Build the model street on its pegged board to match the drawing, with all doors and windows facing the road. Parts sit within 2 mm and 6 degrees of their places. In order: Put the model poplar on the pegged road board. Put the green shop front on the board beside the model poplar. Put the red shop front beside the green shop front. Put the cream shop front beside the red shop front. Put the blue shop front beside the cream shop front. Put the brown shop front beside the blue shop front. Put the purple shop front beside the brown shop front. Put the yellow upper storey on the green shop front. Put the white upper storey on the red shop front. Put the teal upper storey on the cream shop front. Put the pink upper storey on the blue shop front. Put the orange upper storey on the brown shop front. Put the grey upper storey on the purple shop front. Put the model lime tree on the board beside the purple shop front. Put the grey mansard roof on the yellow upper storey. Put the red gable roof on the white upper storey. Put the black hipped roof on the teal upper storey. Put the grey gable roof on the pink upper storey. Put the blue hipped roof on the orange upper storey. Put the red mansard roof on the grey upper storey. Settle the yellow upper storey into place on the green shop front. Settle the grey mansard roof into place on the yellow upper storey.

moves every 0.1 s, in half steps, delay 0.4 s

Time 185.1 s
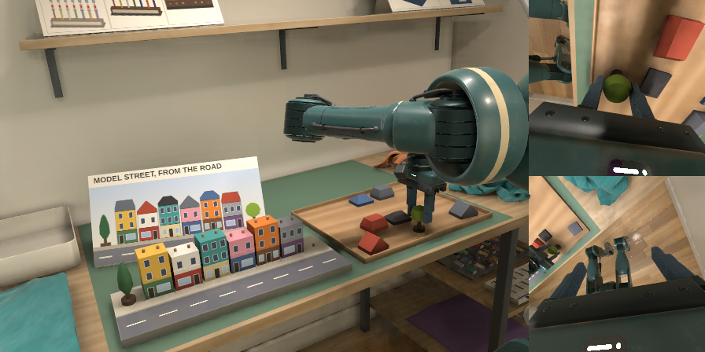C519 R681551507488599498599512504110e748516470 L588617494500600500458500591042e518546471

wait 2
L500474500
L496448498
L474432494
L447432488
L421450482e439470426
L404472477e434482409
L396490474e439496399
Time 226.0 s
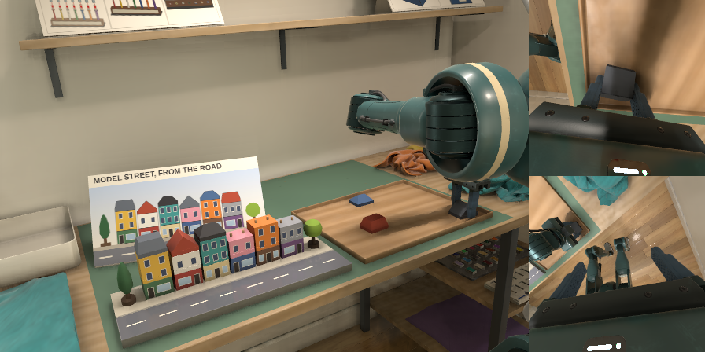C519 R681551507488599498599512504110e748515470 L623624512499600499467500594043e554549490

L416452470
L403468465
L396478463498498501500
L396480463
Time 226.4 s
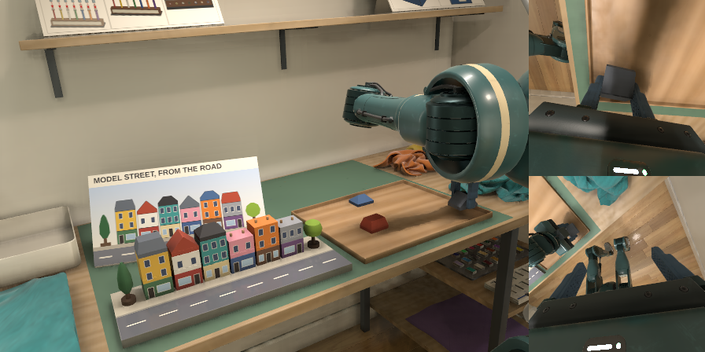C519 R681551507488599498599512504110e748516470 L620616511499600500467500594043e551543489

L396482463498498501500e410482433
L398482464e413482424
L396480463500498500500e418486415
L398480461
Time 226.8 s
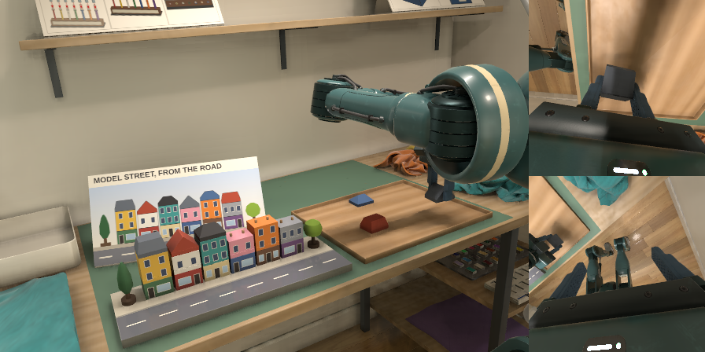C519 R681551508488599498599512504110e748516470 L601607505500600500466500594043e531538481

L398480461498498501500
L395482461498496501500
L396482463
L396480463498498501500
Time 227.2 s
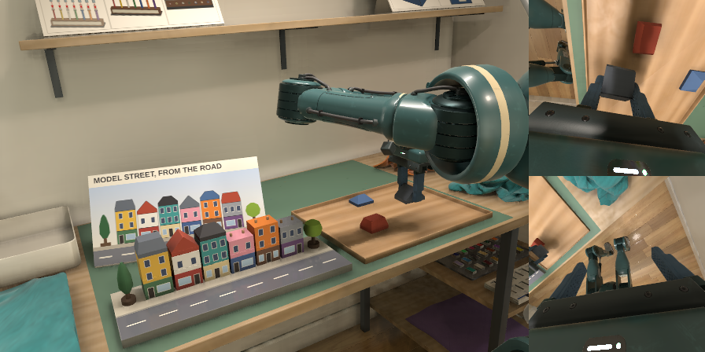C519 R681551507488599498599512504110e748516470 L580603497500600500465499594043e513535465

L398480464498498501500
L396480463
L395480464500498500500
L396482463500496500500
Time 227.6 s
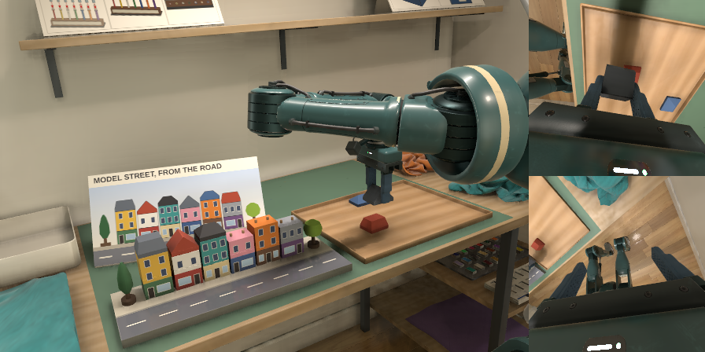C519 R681551507488599498599512504110e748516470 L558599489500600500463499593043e499536443

L398482461
L396480463
L396480463498498501500
L396482463
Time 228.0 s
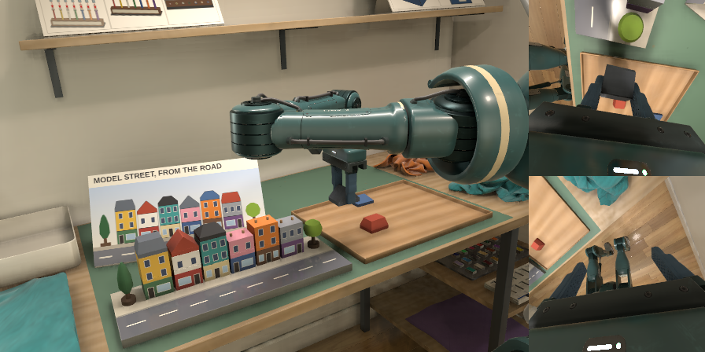C519 R681551507488599498599512504110e748516470 L537595482500600500462500592043e494538420

L398482464
L398484464498498501500e513516457
L403494465
L409506465
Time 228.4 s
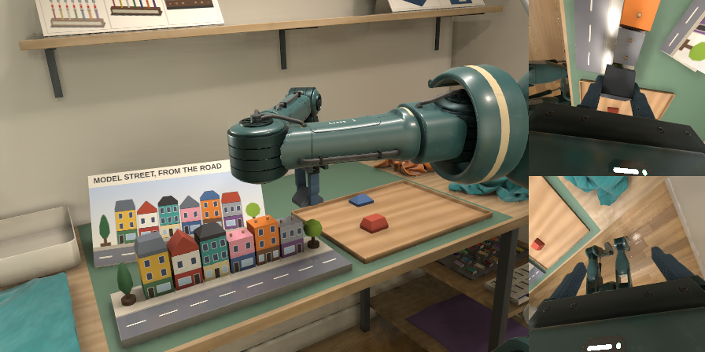C519 R681551507488599498599512504110e748516470 L515591474500600500460500592043e495542401

L430520471
L452524481
L477518491
L493506495501498502500
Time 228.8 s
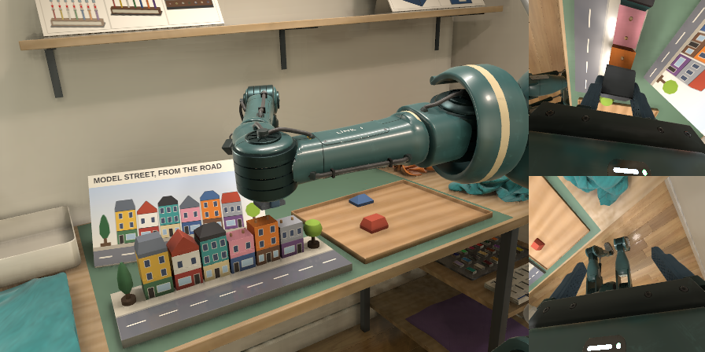C519 R681551507488599498599512504110e748516470 L494588466500600500459500591043e497544392

L500500500
hold
hold
L500500500
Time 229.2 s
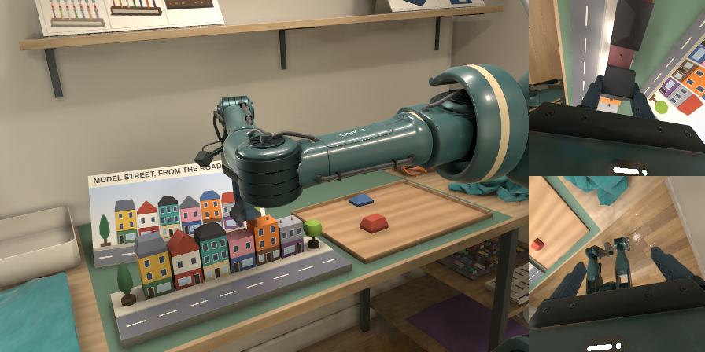C519 R681551507488599498599512504110e748516470 L483592462500600499459500591043e498545389

L495502497
L482506492498500501500
L477510488
L478508490
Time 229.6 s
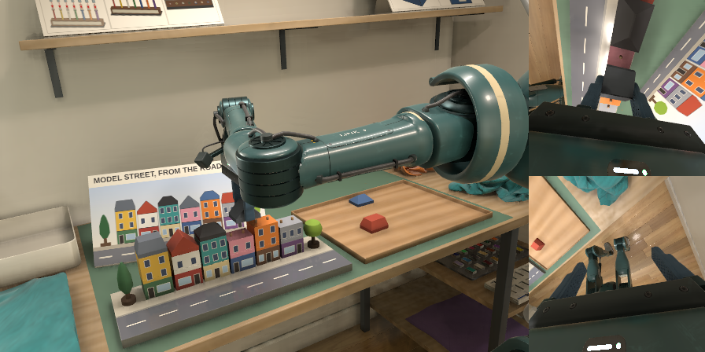C519 R681551507488599498599512504110e748516470 L483592462500600500458500591043e499545389

L485516492
L493530495
L499538498e502506499
L501532502
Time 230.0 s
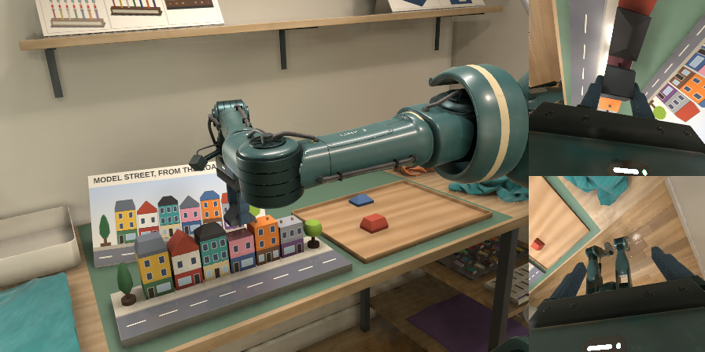C519 R681551507488599498599512504110e748516470 L480594460499600499458500591043e499545388

L501520502
hold
hold
hold
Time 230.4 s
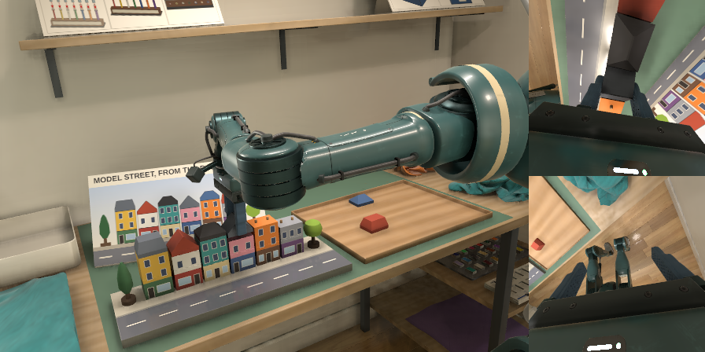C519 R681551507488599498599512504110e748516470 L479599460499600499458500591043e499545387

L500504500497500500512
hold
hold
hold
L500484500
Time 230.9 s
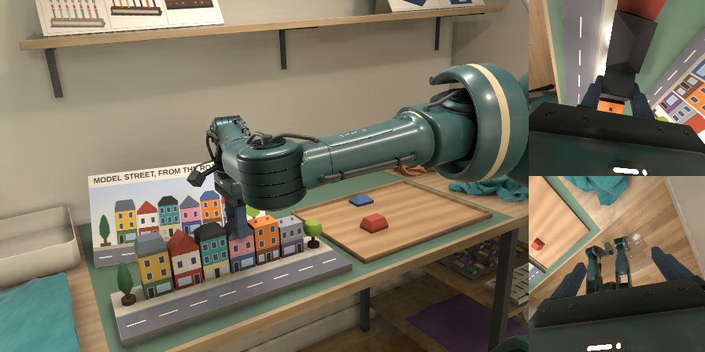C519 R681551507488599498599512504110e748516470 L479601460499600500458500591043e499546387

L501460502
L511436506
L527424516
L552440529
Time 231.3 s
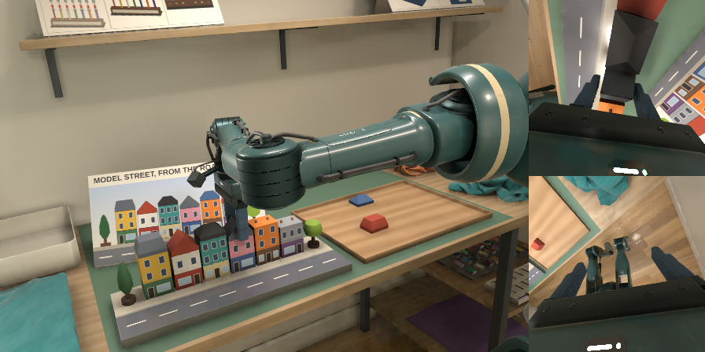C519 R681551507488599498599512504110e748516470 L479602460499600499458501591055e499545388

L576474545
L591502556502500499500
L593514562
L590518567
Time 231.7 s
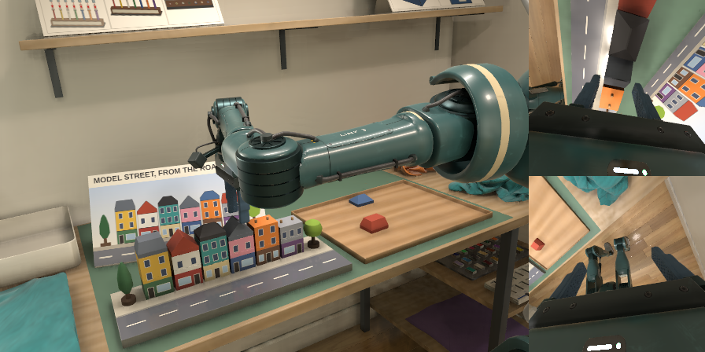C519 R681551507488599498599512504110e748516470 L481590461499600499458501591055e498545389

L587518573
L584518578
L579518582
L576518585e507476605
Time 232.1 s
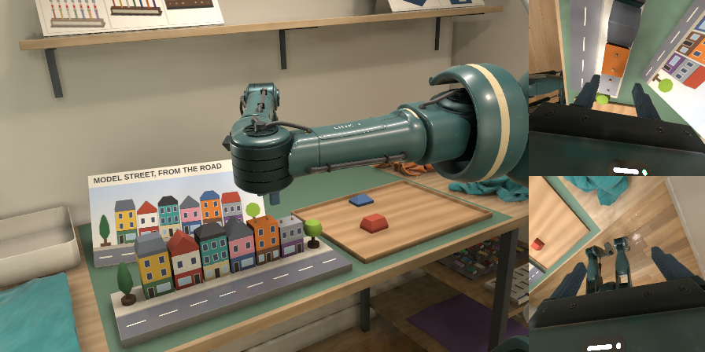C519 R681551507488599498599512504110e748516470 L499588472499600499458500591055e496542398

L575516586
L572514589
L572518589
L569516589
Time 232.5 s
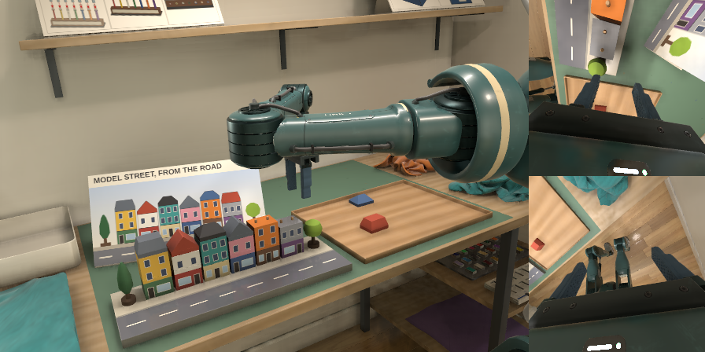C519 R681551507488599498599512504110e748516470 L516592488499600499458501591055e494539416

L570516590503498500500
L569516589e551496596
L570516590e559496592
L569520589
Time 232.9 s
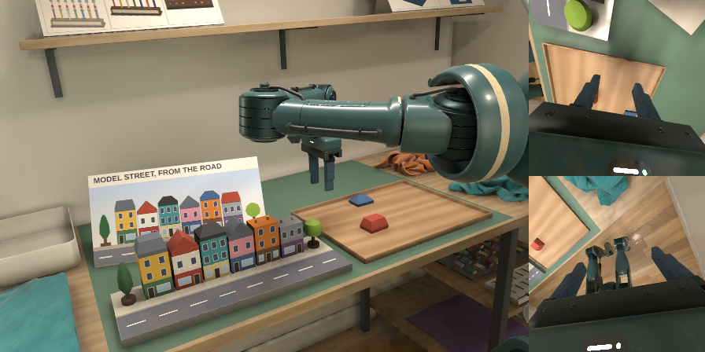C519 R681551507488599498599512504110e748516470 L531595506499600499458501591055e498535439

L569528589
L561542580
L549560563
L536570545
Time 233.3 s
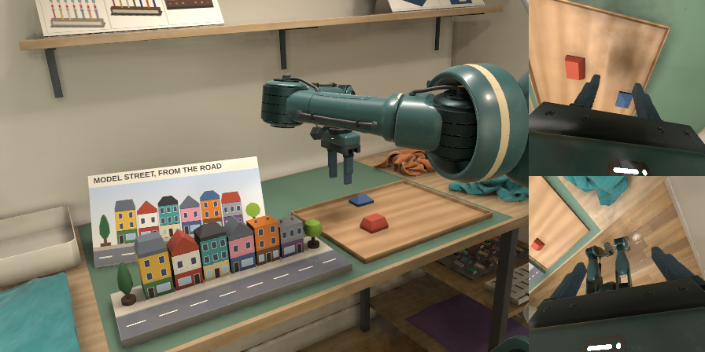C519 R681551507488599498599512504110e748516470 L546598524499600499457500590055e509534460

L522564529
L509544513
hold
L498504501
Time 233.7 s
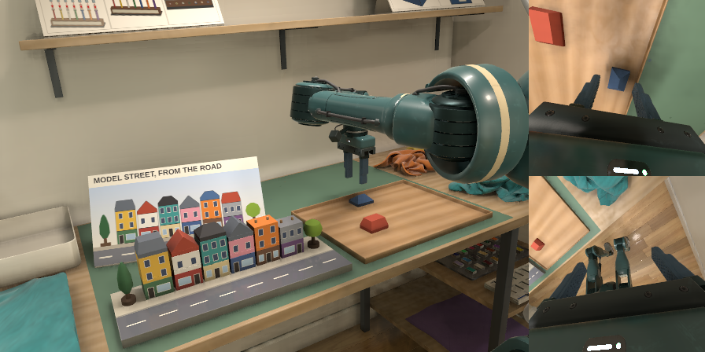C519 R681551508488599498599512504110e748516470 L558605539499600499457501590055e524539476

hold
hold
L503510497502500499500
L505520496e500502500
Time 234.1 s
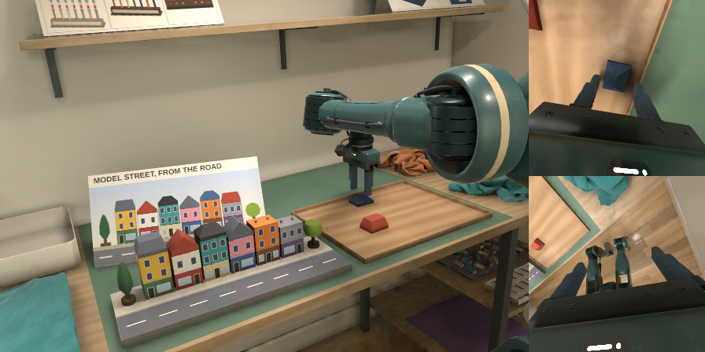C519 R681551507488599498599512504110e748516470 L563617544500600499457501590055e529545479

L502530496
L502532499
L502532499
L500522500
L500510500
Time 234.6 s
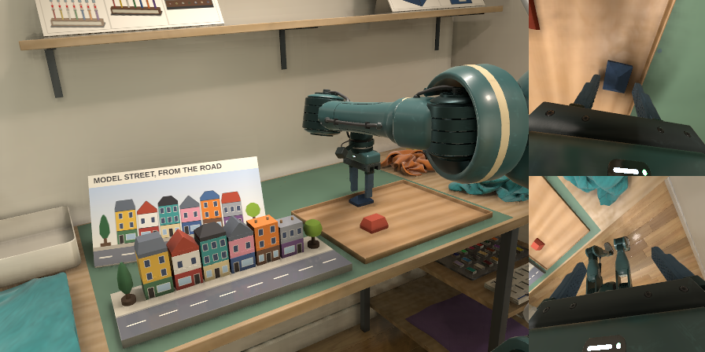C519 R681551507488599498599512504110e748516470 L563619544500600500457500590055e529545479

L500504500
hold
L500502500500500500460
L500500500500500500460
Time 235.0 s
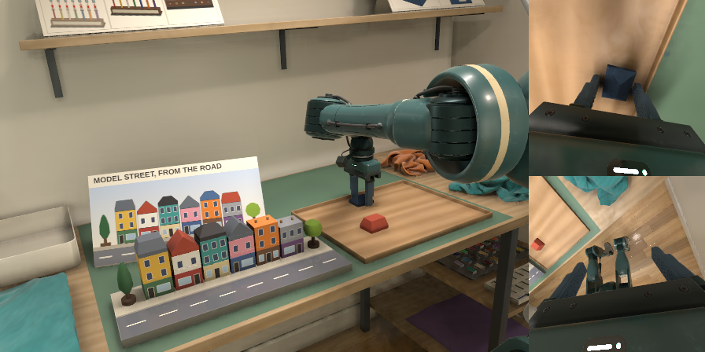C519 R681551507488599498599512504110e748516470 L563624544500600500457500590055e530548480

L500500500500500500460
L500500500501500502460
L500500500501500502490
L500502500500500500490
L500502500500500500490
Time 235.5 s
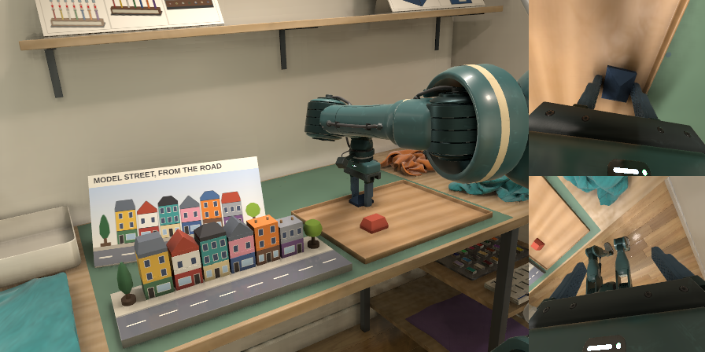C519 R681551507488599498599512504110e748516470 L563625544500600500457500590045e530548480

hold
L500502500500500500500
hold
hold
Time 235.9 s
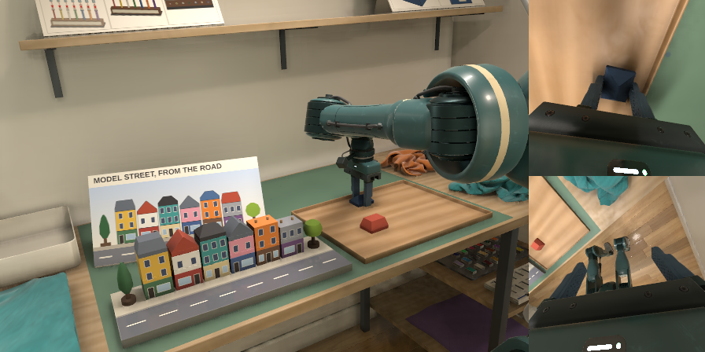C519 R681551507488599498599512504110e748516470 L563625544500600500457500590043e530548480

hold
hold
L497476497
L491452489
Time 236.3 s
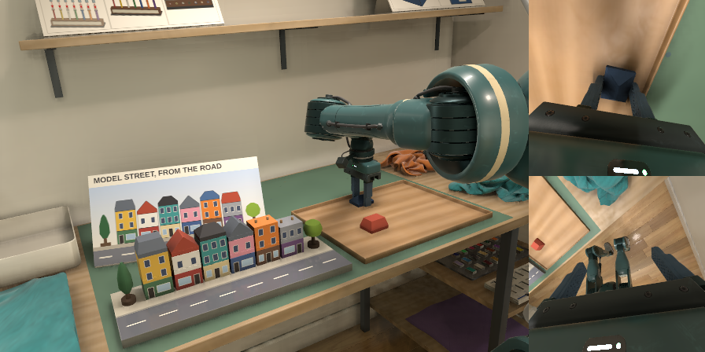C519 R681551507488599498599512504110e748516470 L563625544500600500457500590043e530548480

L473436468
L453438443
Re502500499 L439446426e423460432
L433454420
L431460417
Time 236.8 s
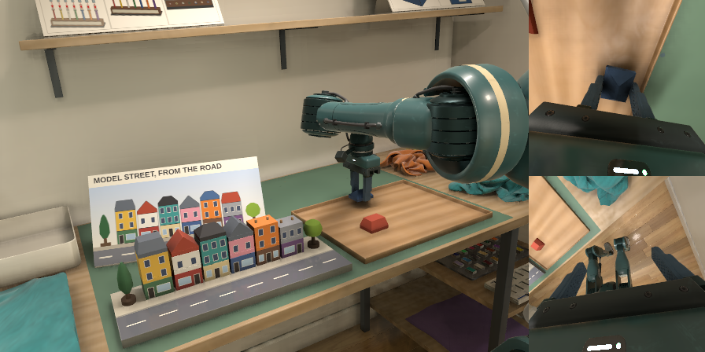C519 R681551508488599498599512504110e748516470 L562618542500600501457499590043e528546479

L431460417
L430460416
L431460417
L430462416497502500500
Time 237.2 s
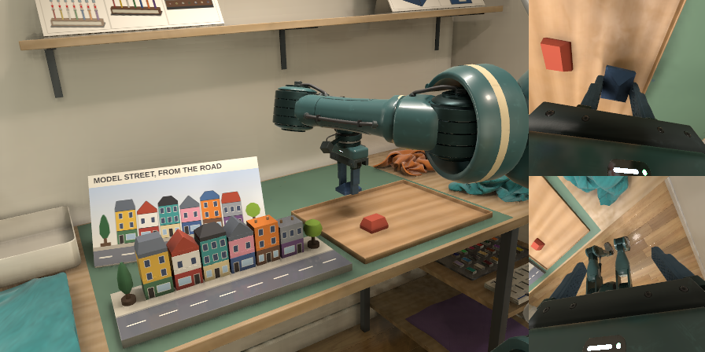C519 R681551507488599498599512504110e748516470 L549608527500600501458499591043e513538465

L431460417
L431460417
L432460416
L431462417
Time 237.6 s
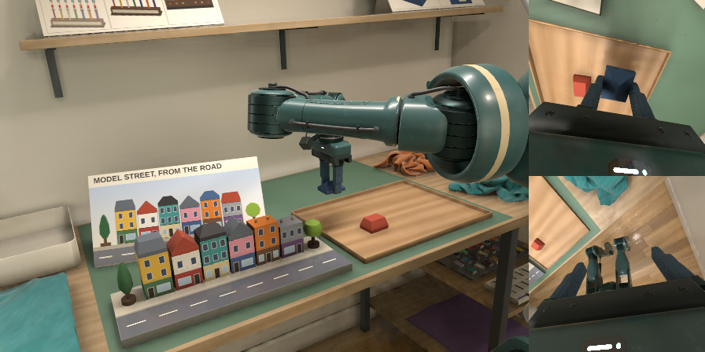C519 R681551507488599498599512504110e748516470 L535600510500600501458499591043e501536446

L431462417
L431464417
L429472418
L427496425
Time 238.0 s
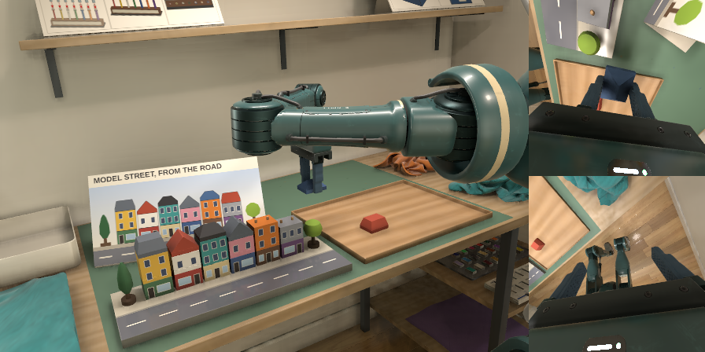C519 R681551507488599498599512504110e748516470 L521592493500600501458499591043e495537425

L434524436e516522430
L449540457e513522454
L468542478e507514475
L485528492
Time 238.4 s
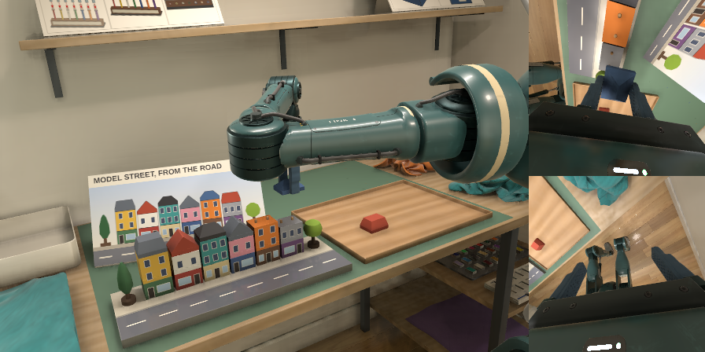C519 R681551507488599498599512504110e748516470 L506585476500600501458499591043e495541404

hold
L498500501500500500500
hold
hold
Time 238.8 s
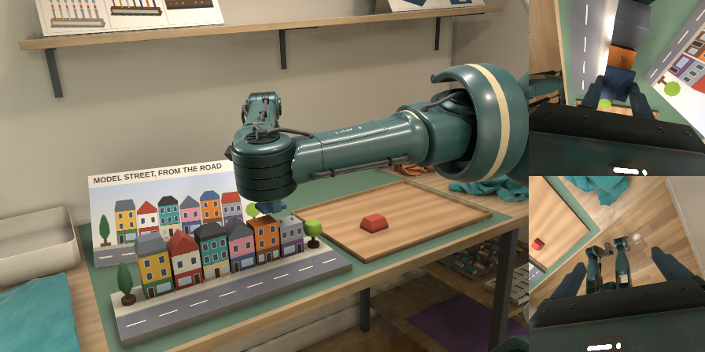C519 R681551507488599498599512504110e748515470 L497593468500600500458500591043e497545393

L489502494
L478504490498500501500
L477504488
L482502492
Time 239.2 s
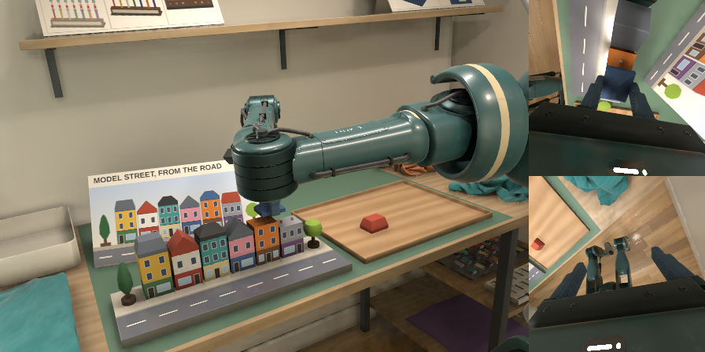C519 R681551507488599498599512504110e748516470 L497593468500600500458500591043e497544393

L490508495
L496514498
L500520500
L501520502
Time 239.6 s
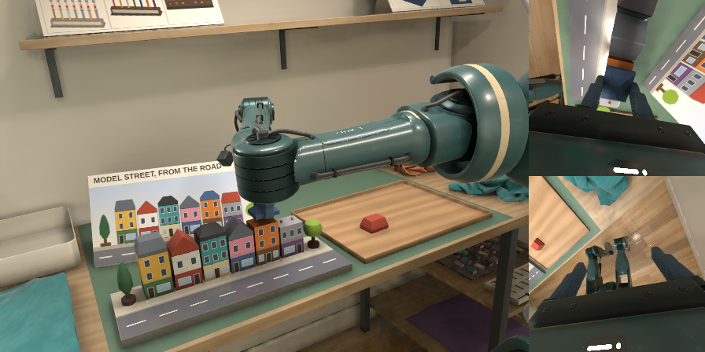C519 R681551507488599498599512504110e748516470 L493594466499600499458500591043e497545392

L503514500
hold
L502504499499500498500
hold
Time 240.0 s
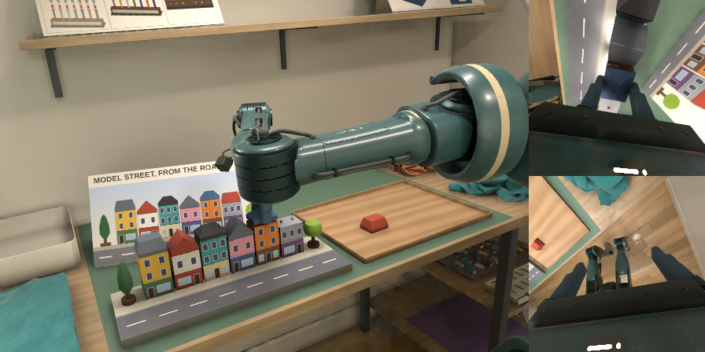C519 R681551507488599498599512504110e748516470 L492597466499600499458500591043e498545391

hold
L502502499499500498512
hold
hold
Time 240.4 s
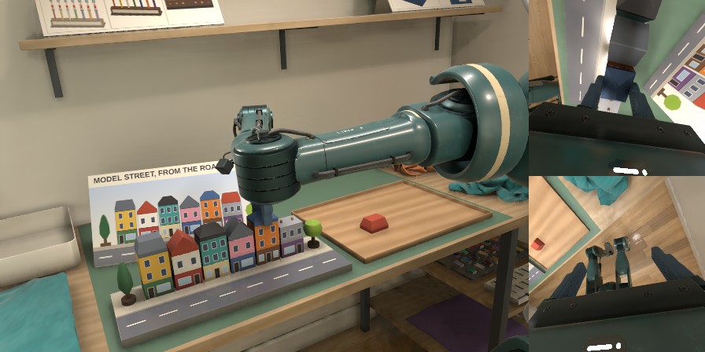C519 R681551507488599498599512504110e748515470 L492598466499600500458500591043e498545391

hold
L501496502
L500474503
L504450505
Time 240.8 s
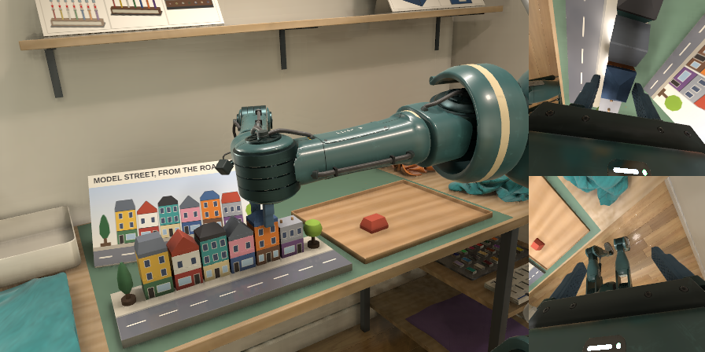C519 R681551507488599498599512504110e748516470 L492598466500600499458501591055e498545391

L527438513
L556446528
L578478541500498500500
L589516548500496500500
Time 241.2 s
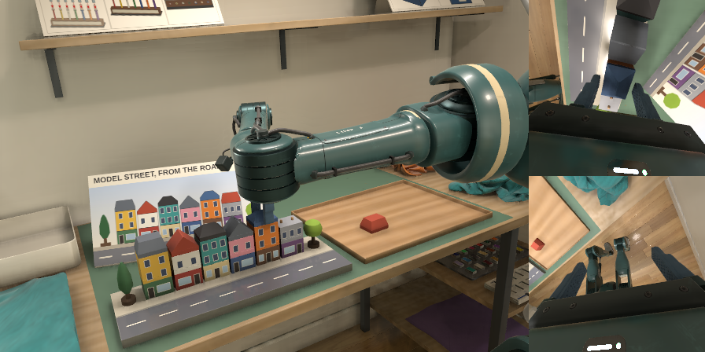C519 R681551507488599498599512504110e748516470 L492595466500600499458501591055e498544392

L594540548
L596546549500498500500
L596546549502496499500
L594544548502496499500
